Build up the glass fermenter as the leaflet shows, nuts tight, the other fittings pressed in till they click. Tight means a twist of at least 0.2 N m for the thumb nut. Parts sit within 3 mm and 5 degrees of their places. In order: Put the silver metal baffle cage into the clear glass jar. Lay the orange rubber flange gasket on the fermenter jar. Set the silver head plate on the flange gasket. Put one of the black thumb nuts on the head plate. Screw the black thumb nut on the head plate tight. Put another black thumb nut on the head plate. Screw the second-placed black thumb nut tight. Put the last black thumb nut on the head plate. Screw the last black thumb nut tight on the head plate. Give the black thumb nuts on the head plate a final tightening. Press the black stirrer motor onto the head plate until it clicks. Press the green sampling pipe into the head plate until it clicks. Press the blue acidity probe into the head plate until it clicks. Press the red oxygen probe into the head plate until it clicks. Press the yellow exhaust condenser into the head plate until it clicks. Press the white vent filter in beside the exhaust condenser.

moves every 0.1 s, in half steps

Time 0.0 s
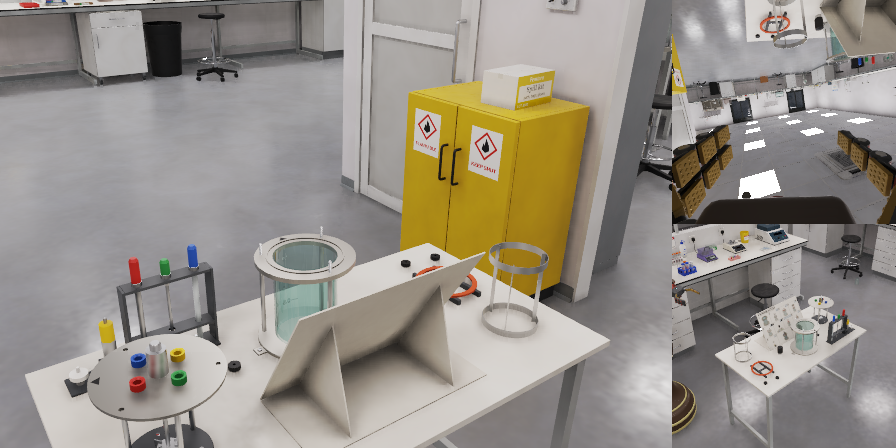C524 R681596517423510563436489424132e783502504

R504496499
B501502500
B503506499
B506513498
B510519497
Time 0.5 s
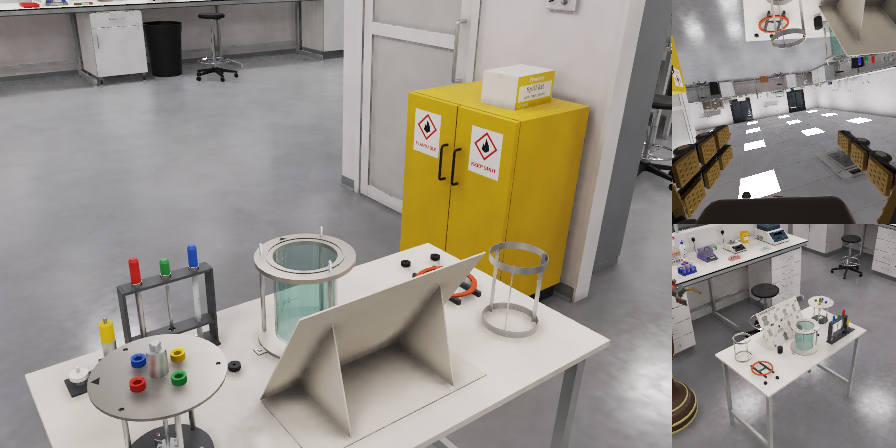C524 R678595517423510563436489424132e780502503

B513526496
B516532495
B518538495
R500498500 B521543494
B524548493
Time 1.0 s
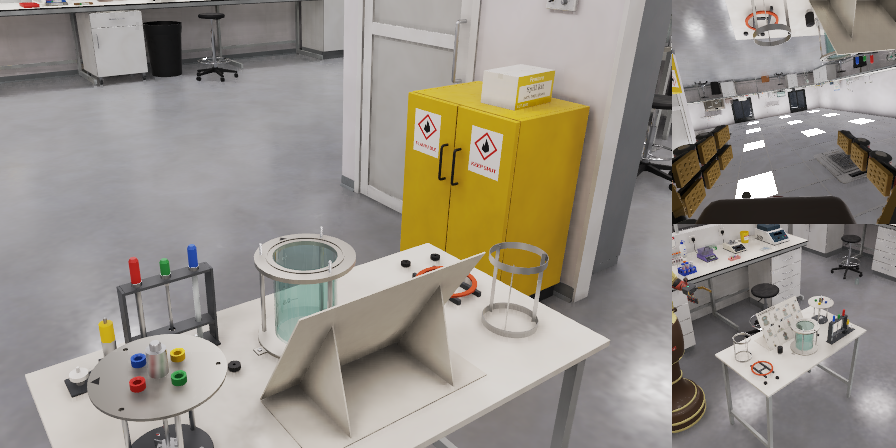C524 R660596513424510565435489425132e761502498

B527552492
B528556492
B530560491
B531563491
B532565491
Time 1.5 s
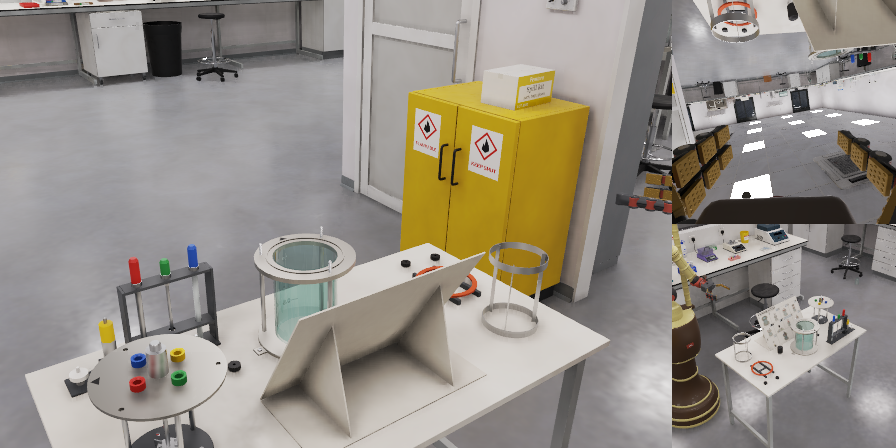C524 R625596507427510567432489428132e729502489

B533566490
B534567490
B534567490
B533566490
B532565491
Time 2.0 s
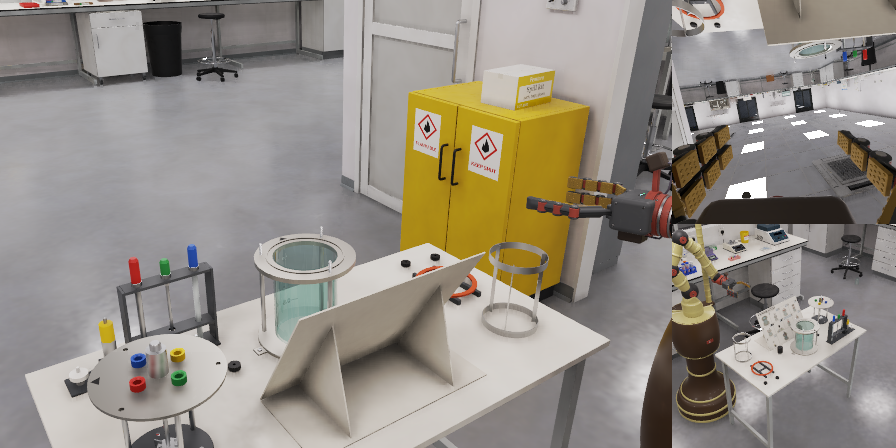C524 R591596502429510570430489430132e691502480

B531563491
B530560491
B529557492
B527554492
B525550493
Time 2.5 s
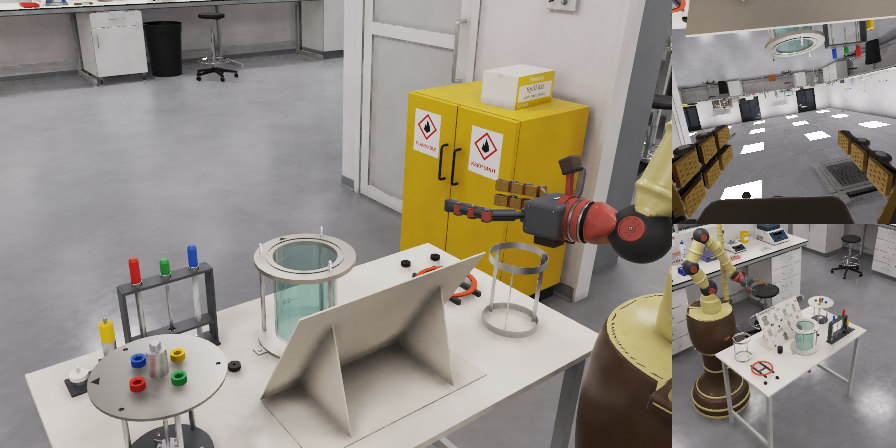C524 R555596498431510572427489432132e658502473

B522545493
B520539494
B517534495
B514528496
B510521497
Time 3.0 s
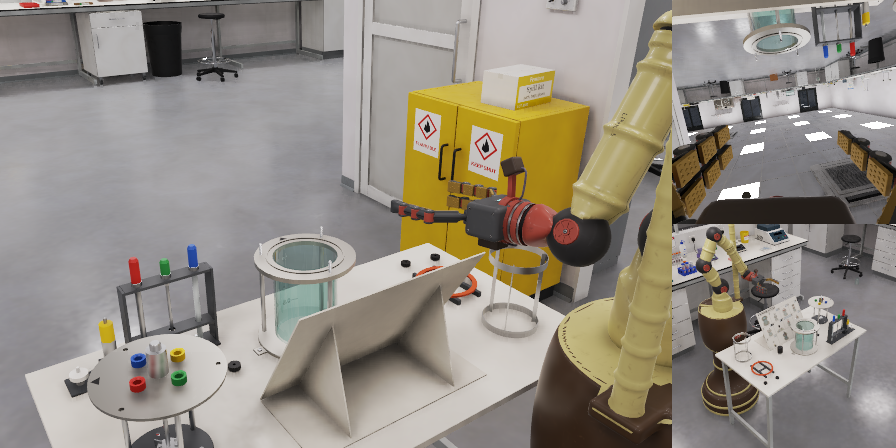C524 R536596496433510573426489434132e636502469

B507515498
B504509499
hold
hold
hold
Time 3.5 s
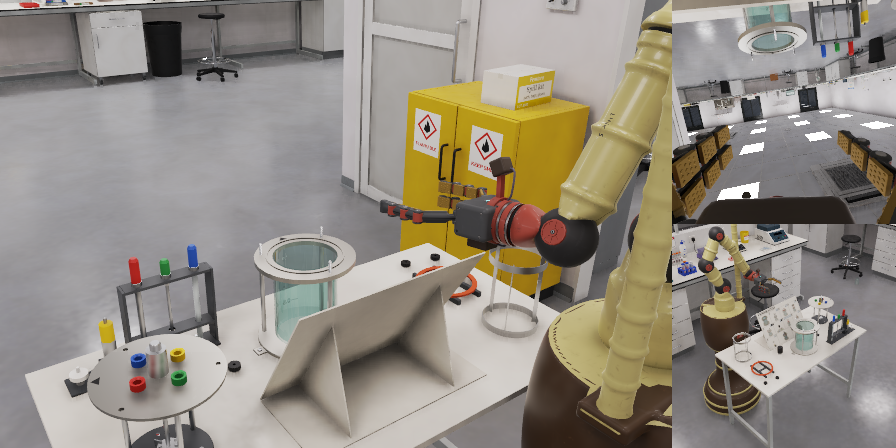C524 R532596496433510574426489434132e631502468

hold
hold
R521508519480502503460
R540518538458506505460
R552518545450508502460
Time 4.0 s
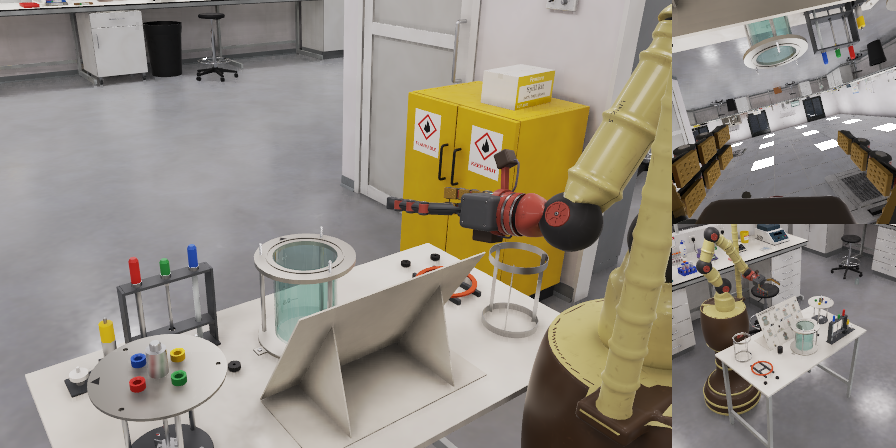C524 R535598500434519573425478438132e640501472

R546518537448508494500
R535518529449510488500
R530516526449510486460
R528516522449512484460
R532514521451512483460
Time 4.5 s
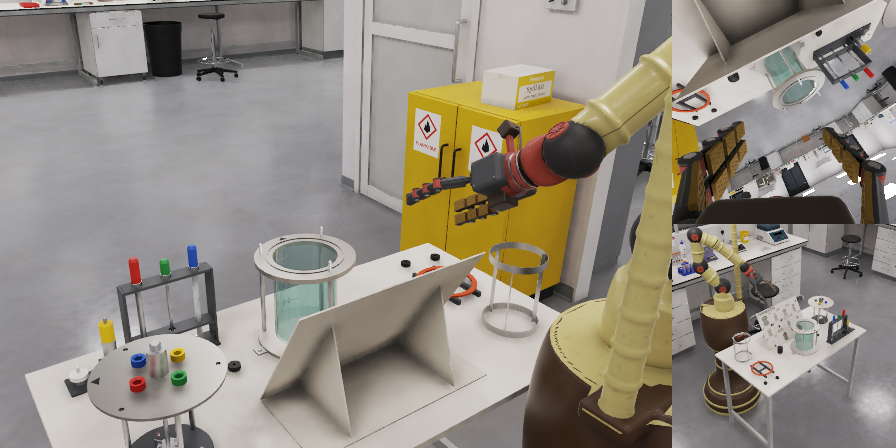C524 R546603509444559558417459462098e667501469

R530512522453514483460
R528512522455514483467
R526512524459516482500
R528512526461518482500
R535514529461522482500
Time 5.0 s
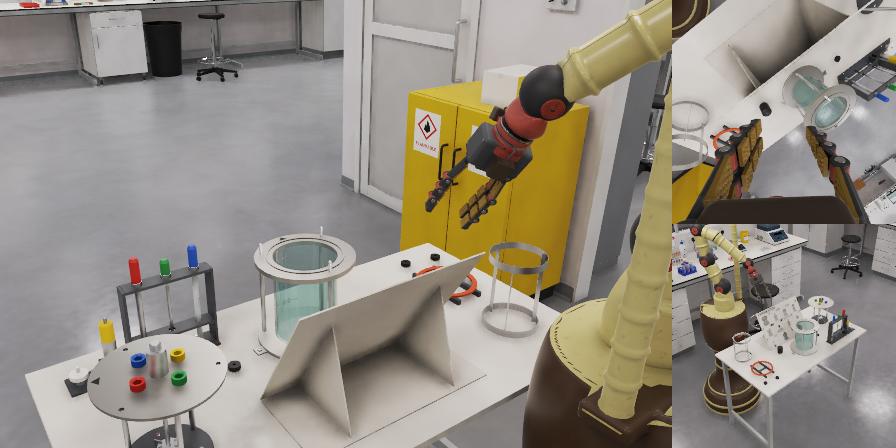C524 R553607516461585537408462490060e662495455

R540516532459524482500
R546520537463530484500
R551522543470538487500
R559524551478544491500
R564526557488548498500
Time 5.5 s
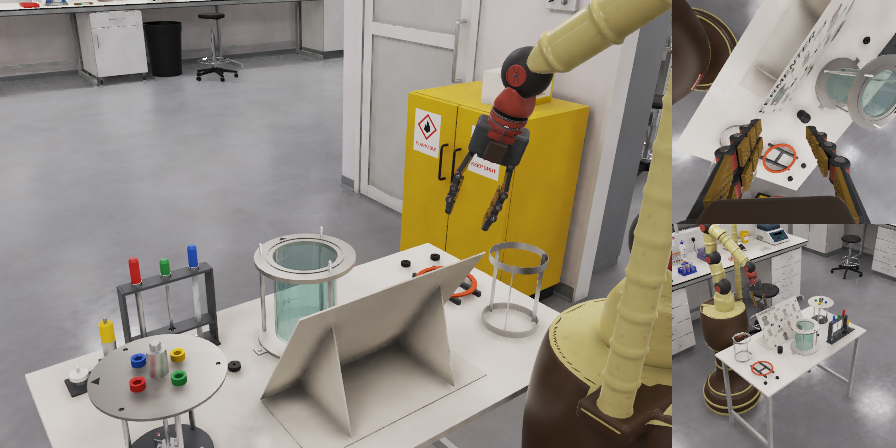C524 R565613528479596520408474530060e645491455

R566528560494552501500
R568530560498554502500
R567528562499552506500
R564530561499552508500
R564530561497552507500
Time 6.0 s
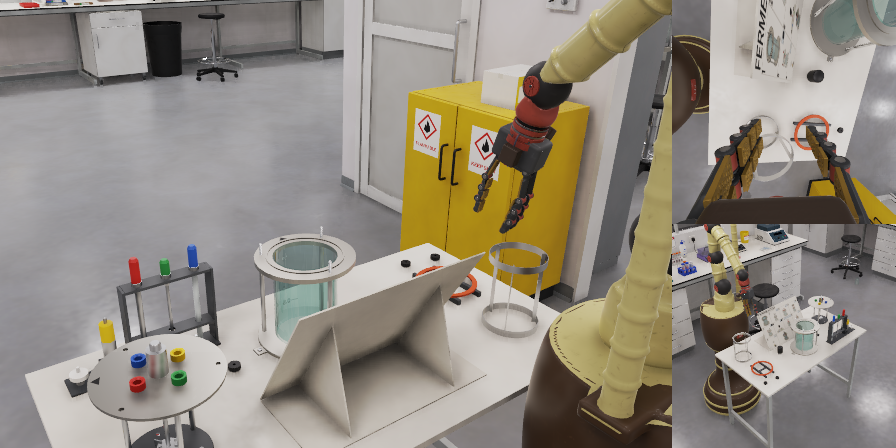C524 R582621545483596524434471569060e637490458

R564530559491550506500
R561532555484548501500
R557534552477546494500
R554544546472542488500
R551554543471538482500
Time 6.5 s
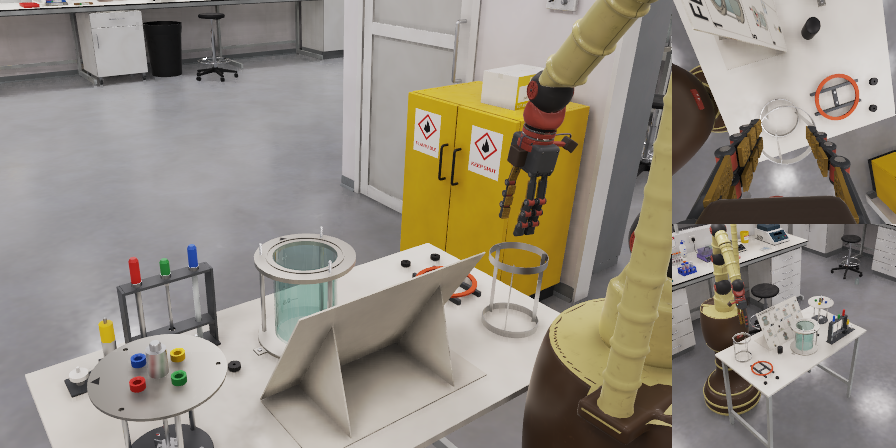C524 R597631559492599509468489594060e627490478

R541562532477530483500
R527564520486520488500
R515546506495512493500
R506520497
Re500524488
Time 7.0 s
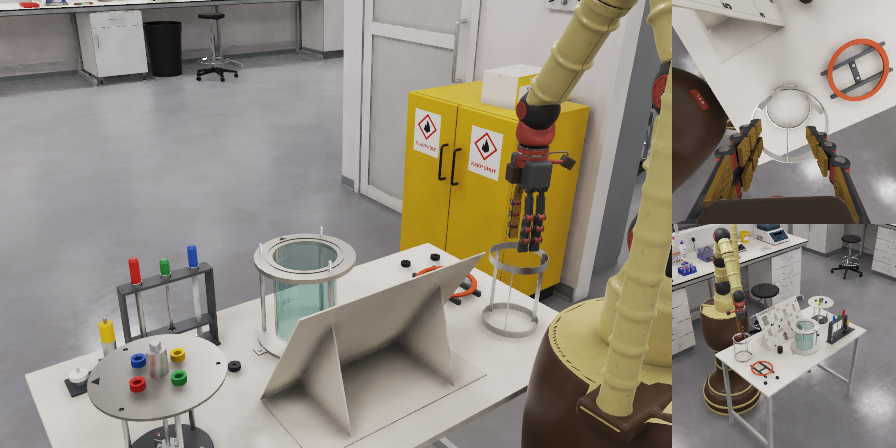C524 R602643563500600500481500598060e621495498

Re504524485
R500498500
hold
hold
R502496500
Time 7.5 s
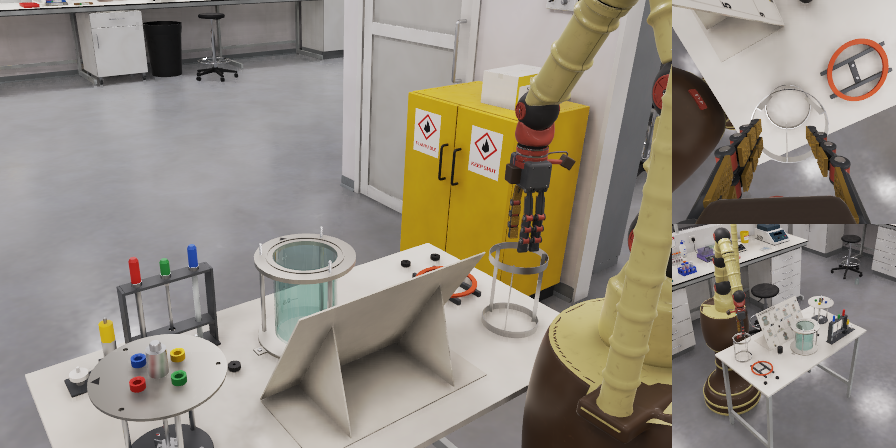C524 R602643564500600500480500598060e621495498

hold
hold
R500496498
hold
R500504502
R502530512
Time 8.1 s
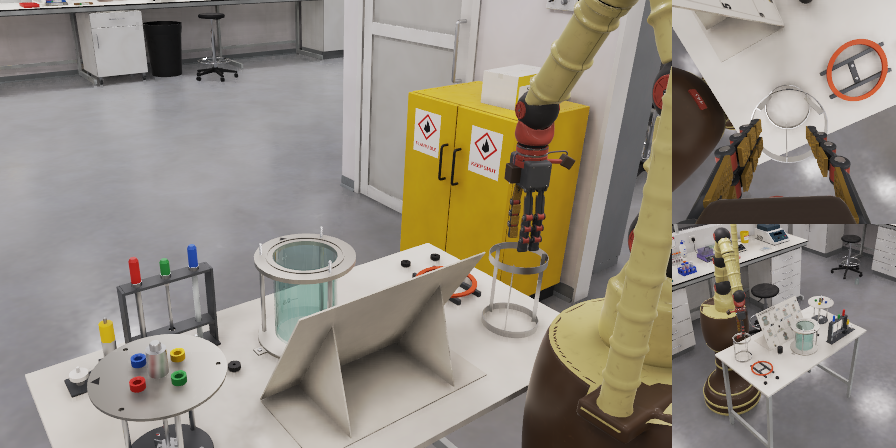C524 R601643564500600500480500598060e621495499

R503560518498502500500
R504584514
R503592506
R503590495502500500500
R503578493
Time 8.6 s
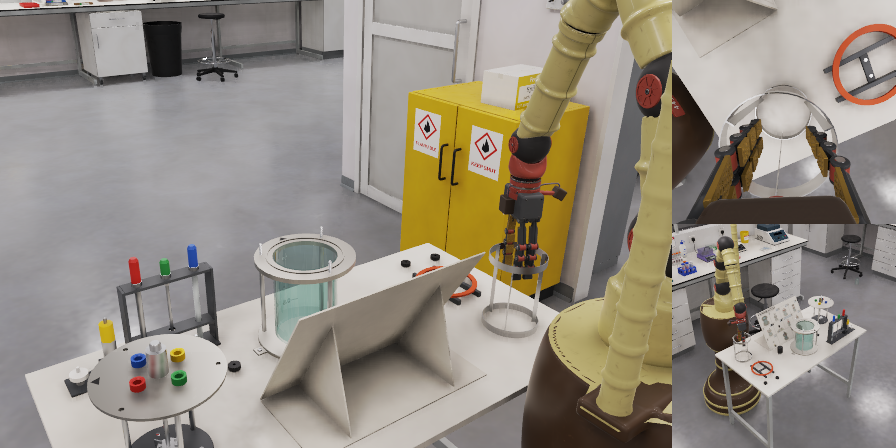C524 R602662567500600499481501598060e616505518

R501560496
R502542498
R502520498
hold
hold
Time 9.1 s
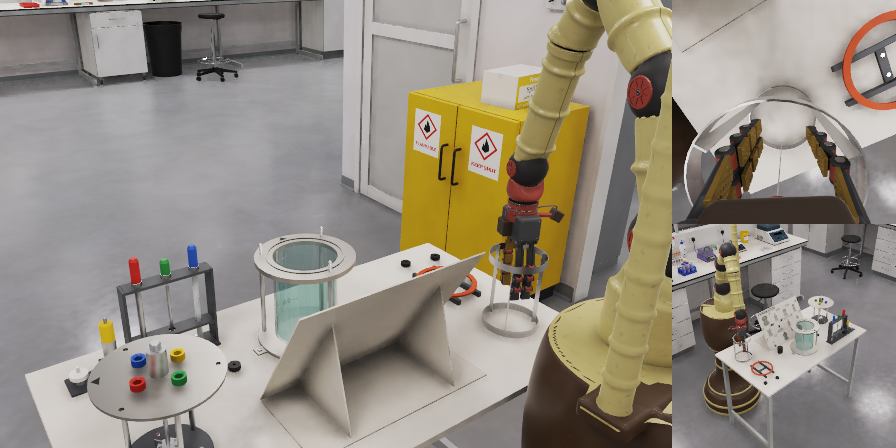C524 R602675567500600500481500598060e614510526

hold
hold
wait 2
R501496496
hold
hold
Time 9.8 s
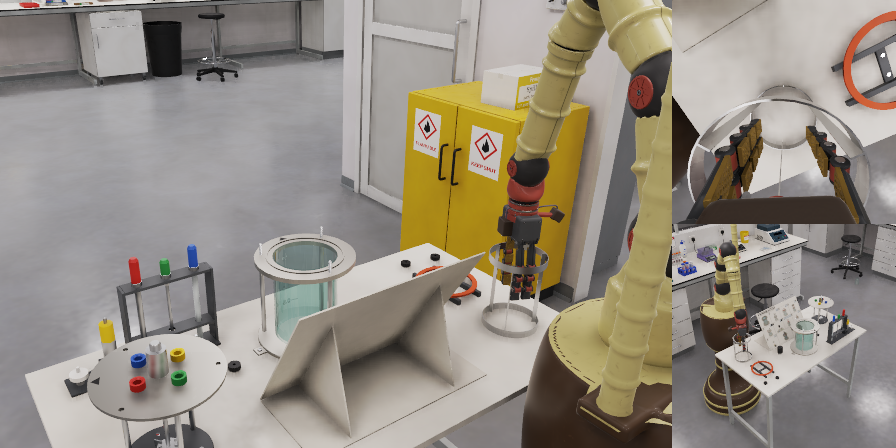C524 R602674567500600500481500598060e614510526

hold
R500498498500500500529
hold
hold
hold
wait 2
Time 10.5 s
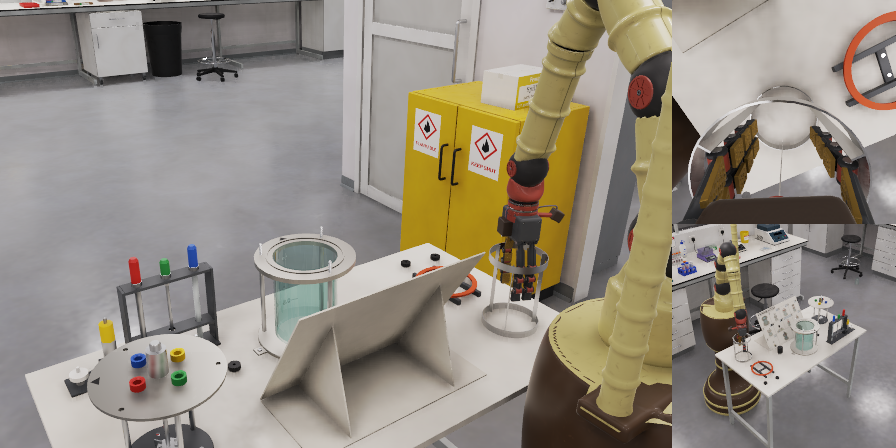C524 R602674566500600500481500598075e613510526

hold
hold
hold
hold
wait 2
R500460500
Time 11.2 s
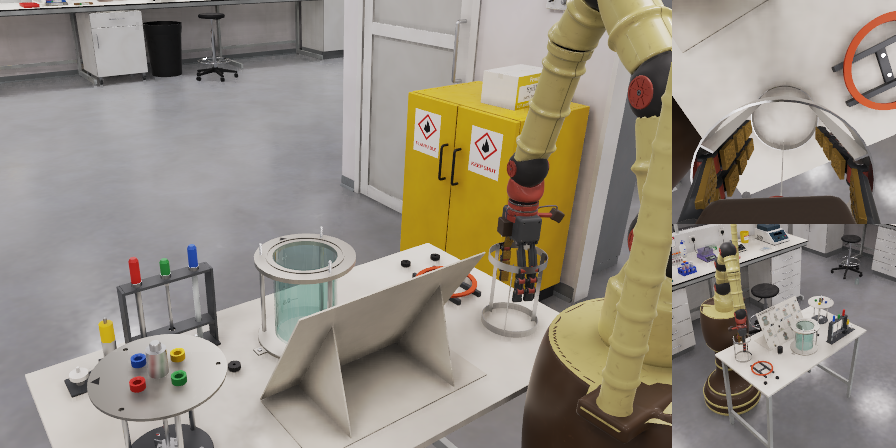C524 R602674566500600500481501598085e613510526

R498424498
R489400498
R481400493
R467402497502500500500
R457408495
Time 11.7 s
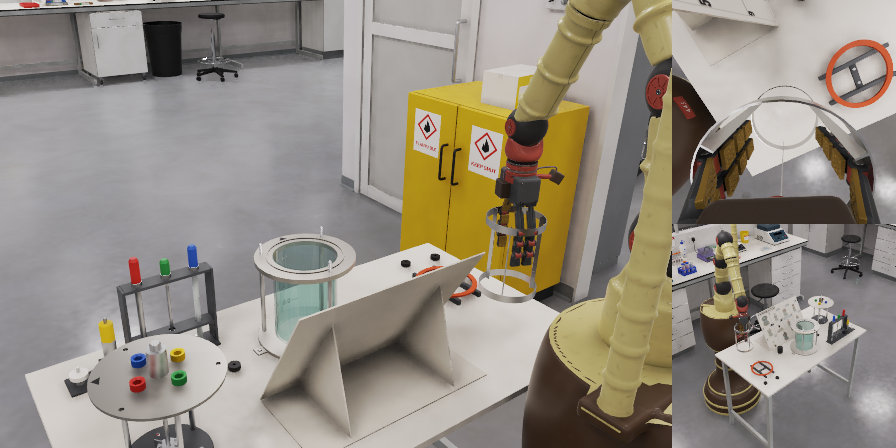C524 R597650566500600501481499598085e617499507

R446414492
R438420492502500500500
R428428491502498502500
R421436488502498502500
R415444487502500502500
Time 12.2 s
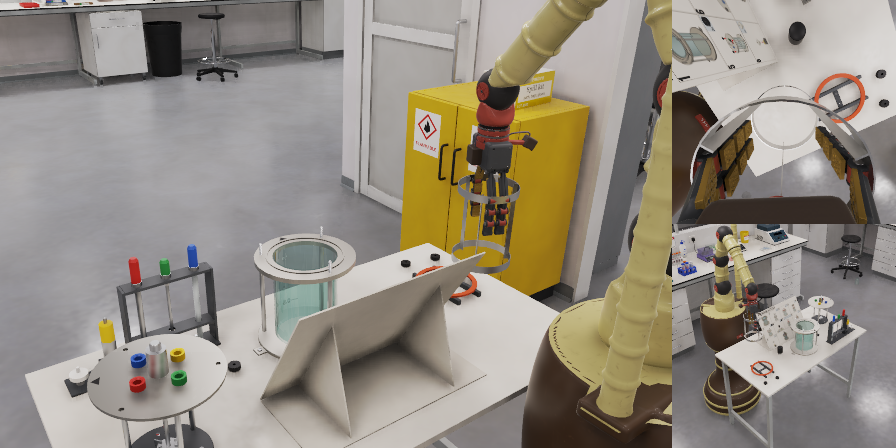C524 R580632563500600503481497598085e617494493

R413450485502500502500
R409458486502500502500
R407464486505500503500
R405470487
R405472487503500504500
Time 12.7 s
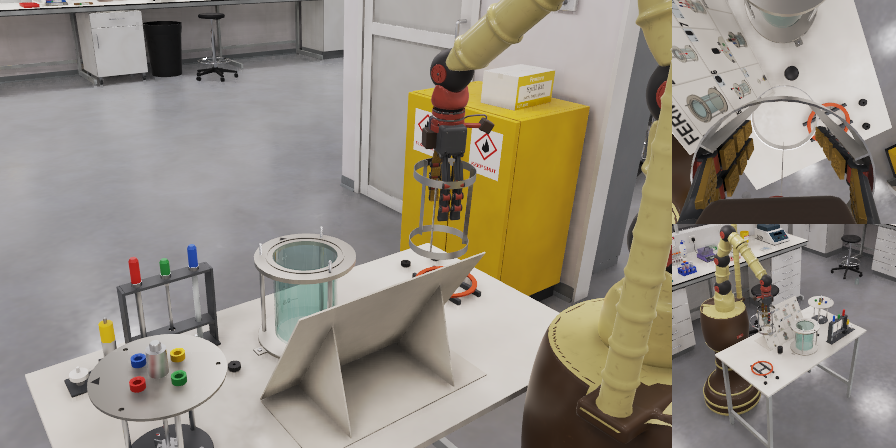C524 R553622560500600506481494598085e611494490

R402476485504498501500
R402478485505498503500
R402480485505500503500
R405480487
R402482485503500504500
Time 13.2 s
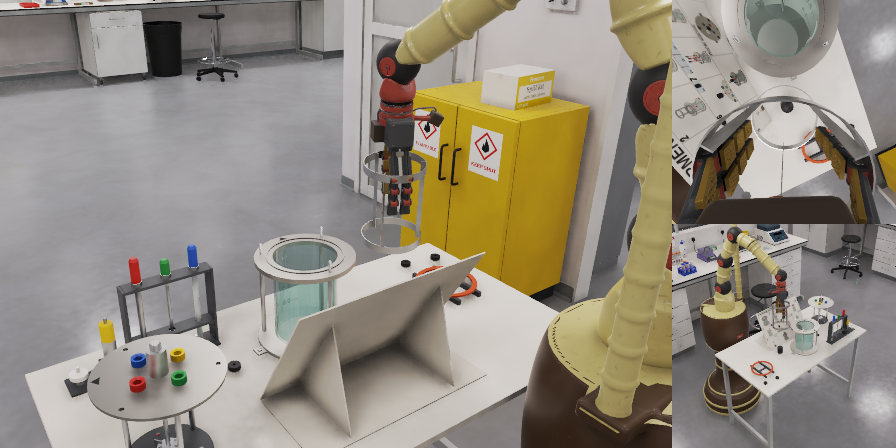C524 R527617556499600510481490598085e600496492

R402482485505498503500
R404482485
R404480485505500503500
R405480487
R404482485505500503500
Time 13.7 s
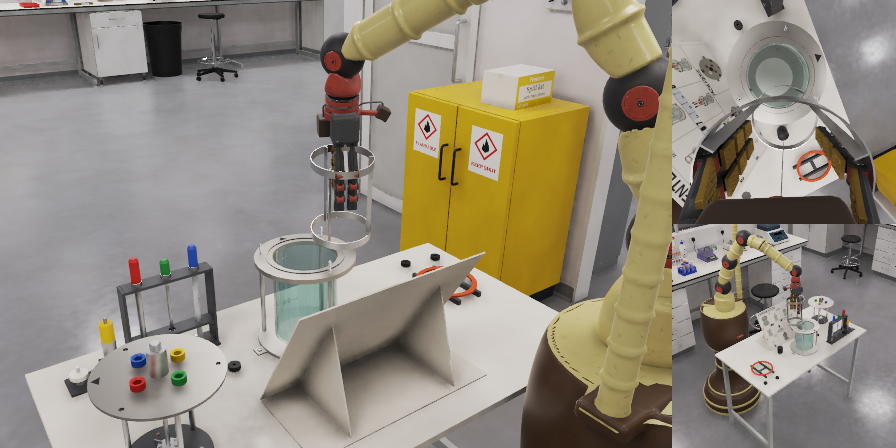C524 R501613552498599513481487597085e586502494

R408494484
R417510485504498501500
R446528492
R477538496
R500526500501500504500
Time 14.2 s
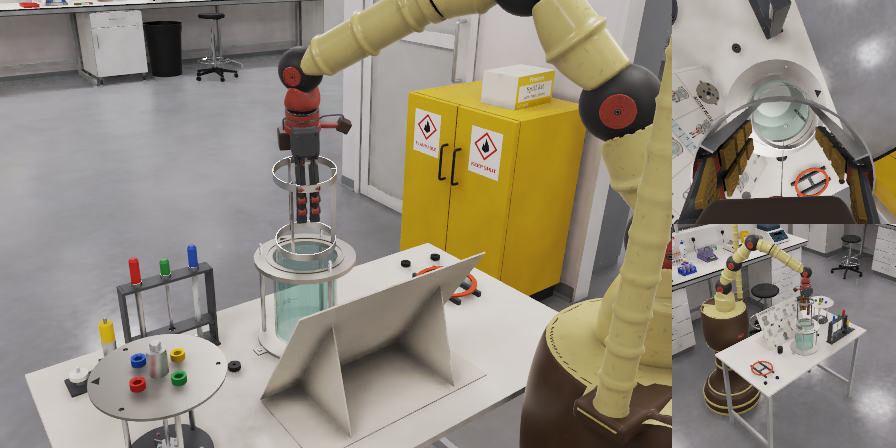C524 R485619550499599515480485597085e573509496

R506506499
hold
hold
hold
hold
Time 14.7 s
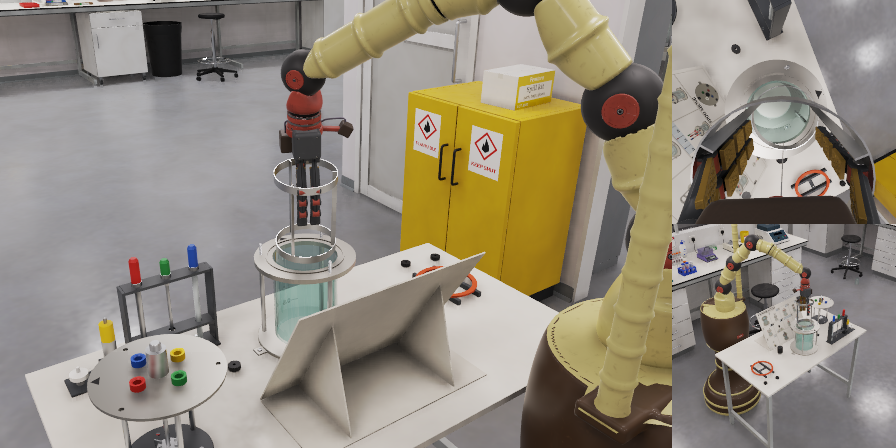C524 R485620550497599516480484597085e573509496

hold
hold
R504496499
R500500498
R497504496
R495506497
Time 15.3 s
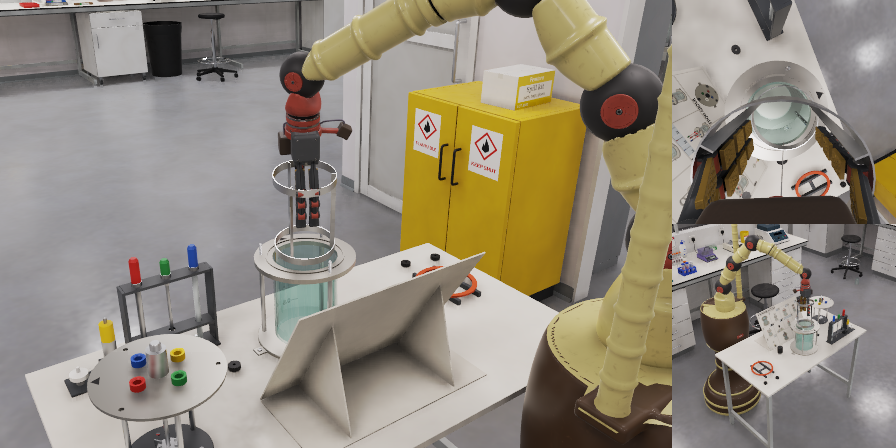C524 R484621550497599516480484597085e572510496

R495506497
R500504498
R502504498
R504506499
R503504495
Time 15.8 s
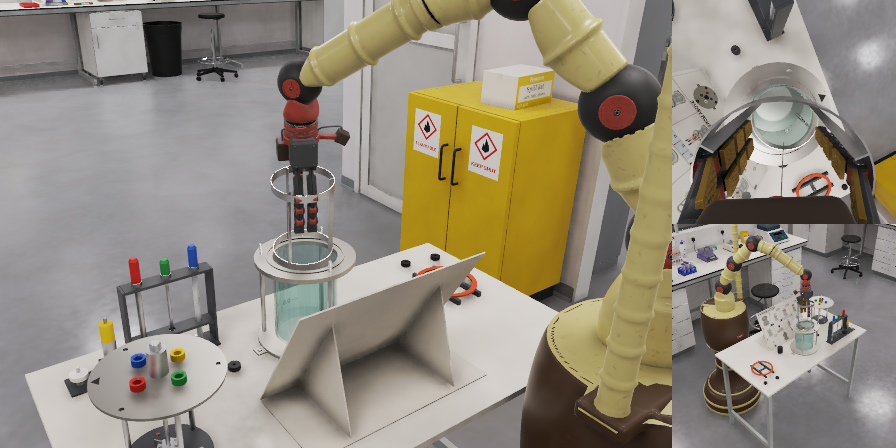C524 R483623549497599516480484597085e571511496

R504496499
R502498500
hold
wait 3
R502494500
R500478500
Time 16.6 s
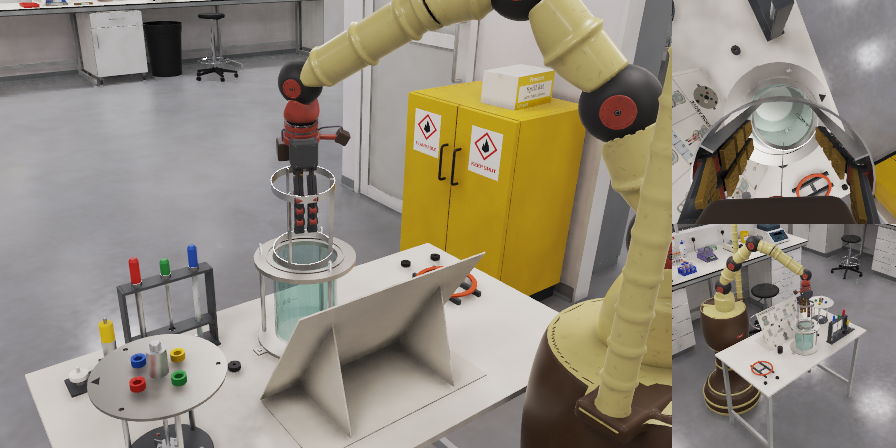C524 R483623549497599516480484597085e571511497

R500462500
R502466500
R504486499500498500500
hold
hold
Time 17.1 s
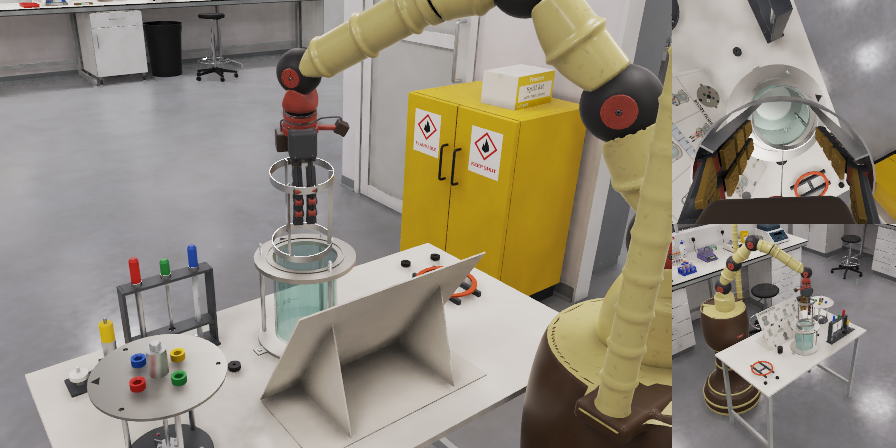C524 R483619549497599516479484597085e572510496

hold
hold
R506496499
R506500499
R508504499
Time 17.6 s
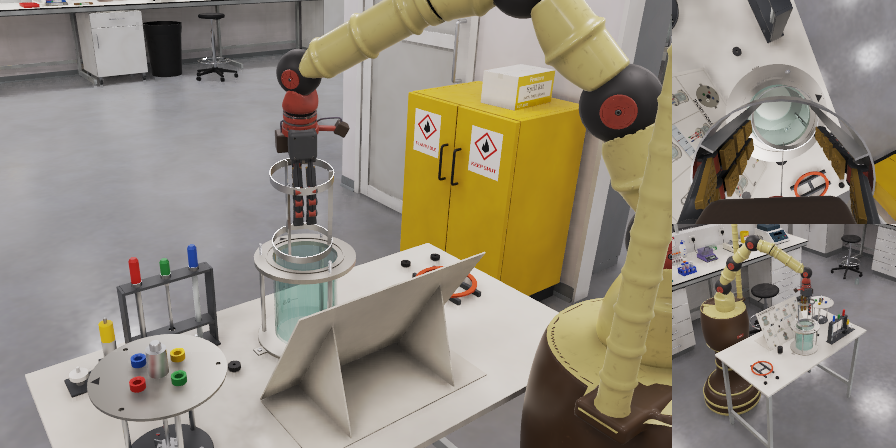C524 R483620549497599516479484597085e572510496

R508506499
R508506499
R506504499
R506506499
R504506499
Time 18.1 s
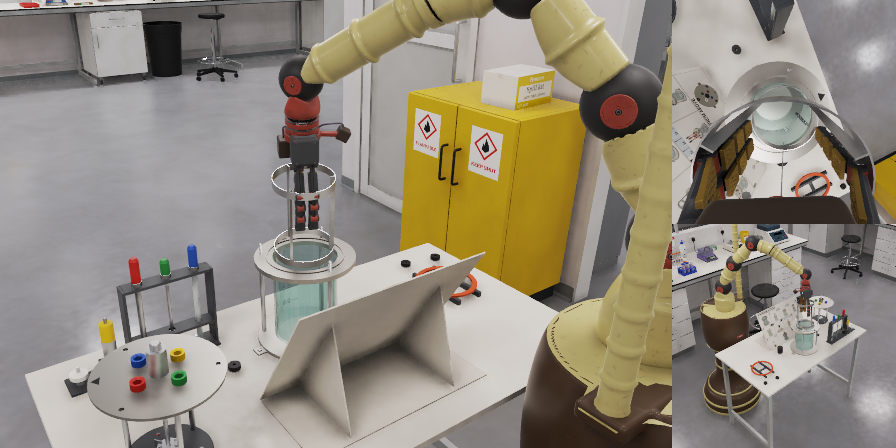C524 R484622549497599516480484597085e572510496

R503504495
R505498491
R506496487
R506496489498500500500
R505498495496500501500
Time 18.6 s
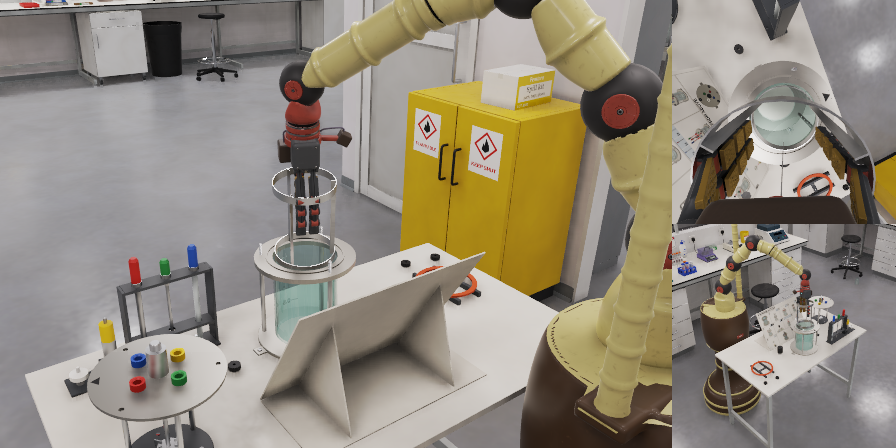C524 R484624547497599515480484597085e572510496

R503502504492500499500
R501504506492498499500
R501506506492500499500
R501504504492500499500
R503502504492500499500
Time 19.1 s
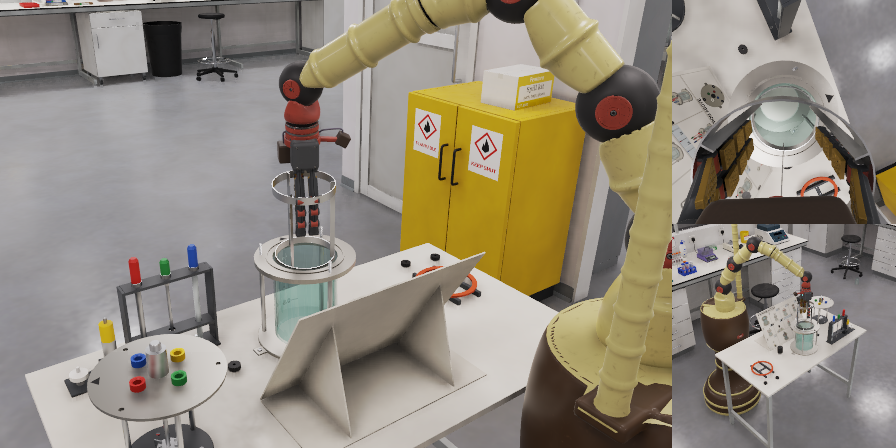C524 R484626549498600509479491597085e570512499

R503504506492500499500
R503504508492500499500
R501502508492500499500
R501502508492500499500
R501502508491500497500
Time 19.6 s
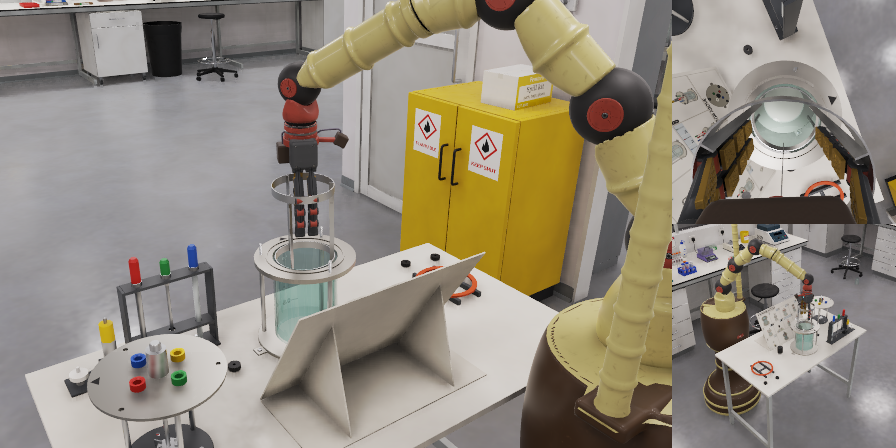C524 R483628551499600501479499598085e568515503

R501500508494500499500
R503498504496500501500
R504498501
hold
hold
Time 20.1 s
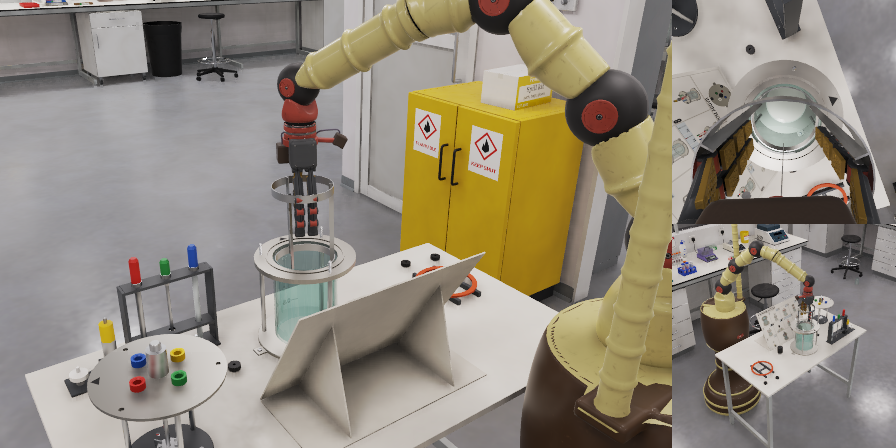C524 R483629552500600498479502598085e567517505

R504500499
R504528499500502500500
R504560499502504500500
R504582499
R504586497
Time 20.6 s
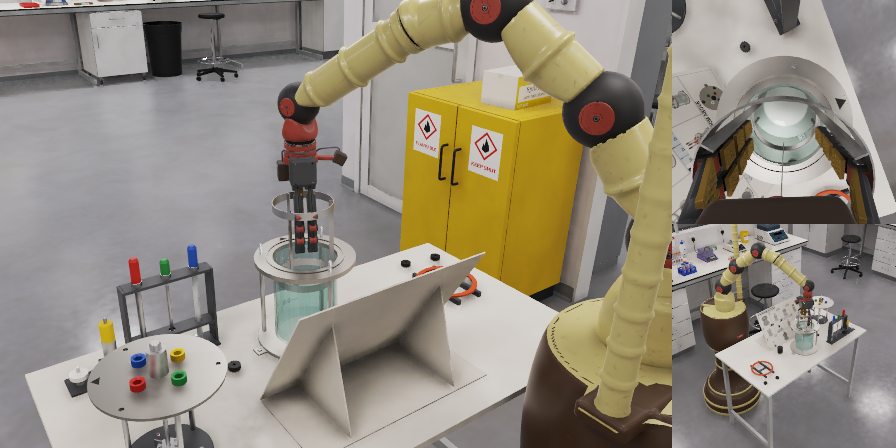C524 R483640552500600498480502598085e563521507

R506586499
R504580499
R504564499
R504544497
R504520497
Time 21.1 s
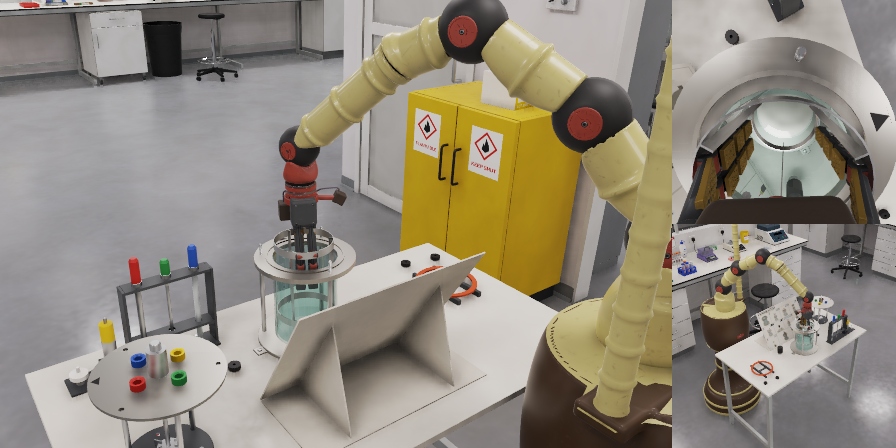C524 R483660552500600498480502598085e557529510

hold
R504494499
hold
hold
hold
R502500500
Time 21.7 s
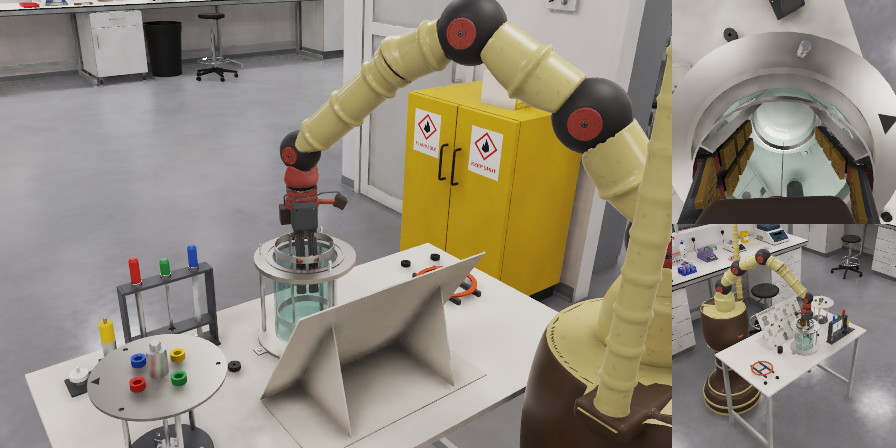C524 R483661552500600499480501598085e557530510

R504504499
R504508499
R504506499
R504506499
R504506499
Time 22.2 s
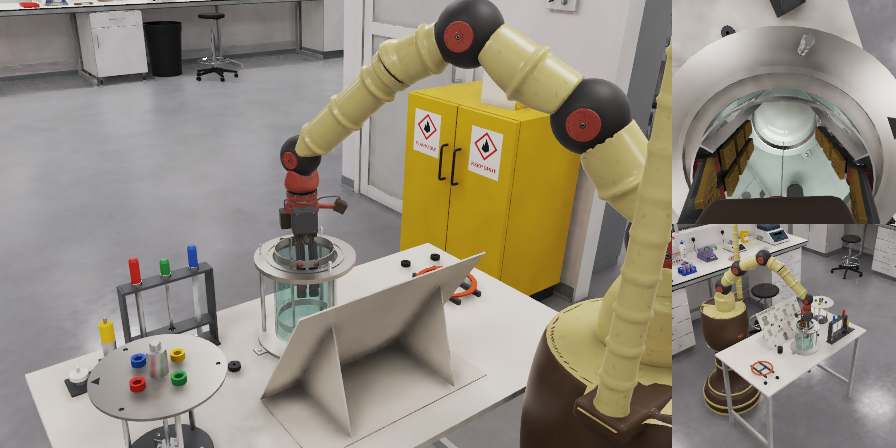C524 R484664552500600499480501598085e556531511

R502508500500502500500
R504512497
R502498500500500500500
R502496500
hold
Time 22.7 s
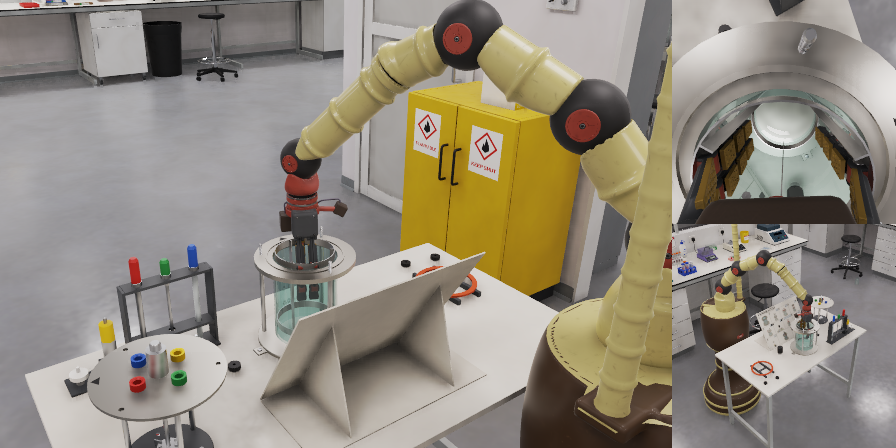C524 R484665552500600499481501598085e556532511

hold
hold
hold
R502494500498500500500
R504496499
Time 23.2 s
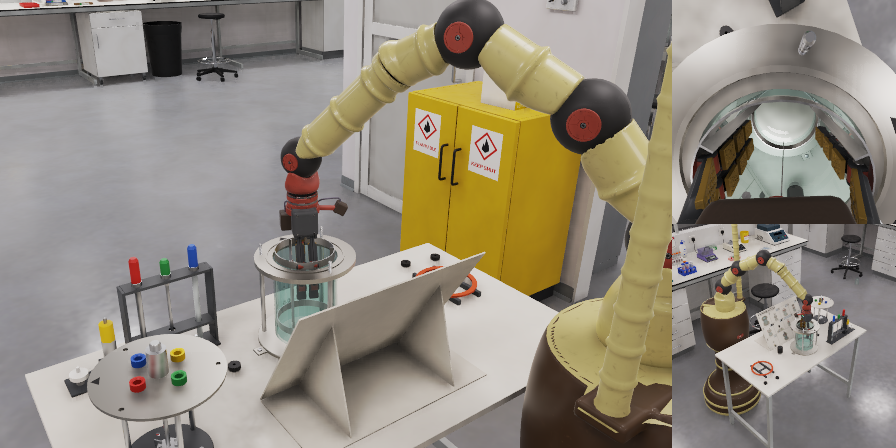C524 R483665552500600499481501598085e556531511

R504500499
R504504499
R504506499
R504504499
R504502499
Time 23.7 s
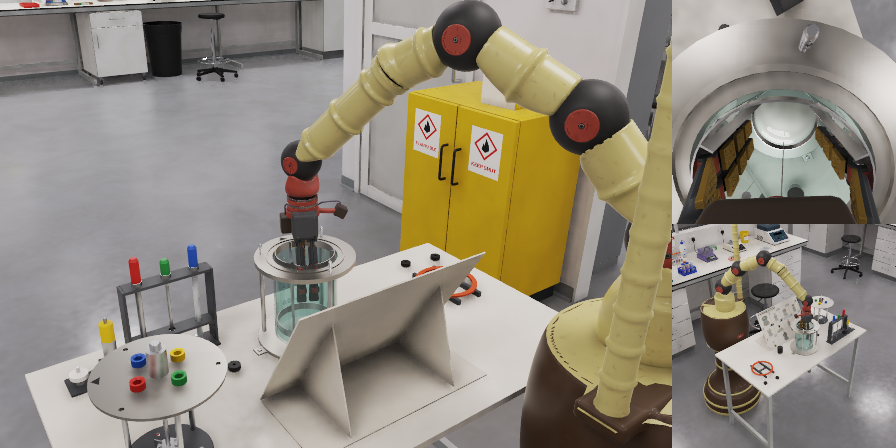C524 R484667552500600498481502598085e555532511

R502504500
R502504500
R502504500
R504502499
R504504499
